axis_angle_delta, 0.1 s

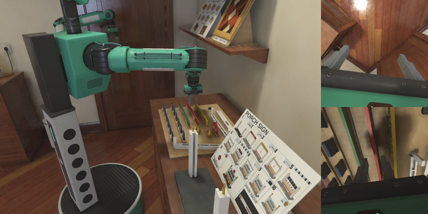R 597 -323 108, -1 0 -100, 82 -58 -1, 28. L 477 376 434, 0 0 -100, 0 100 0, 110. Base. Camera -369 -1130 705, 58 68 -44, 74 -67 -5

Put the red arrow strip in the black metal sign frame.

right position: 0.0 -0.1 -1.7; rotation: 0.00 -0.73 0.68 0.3
left position: 0.0 0.0 0.0; rotation: -0.84 0.53 0.09 0.1
base: 0.0 0.0 0.0
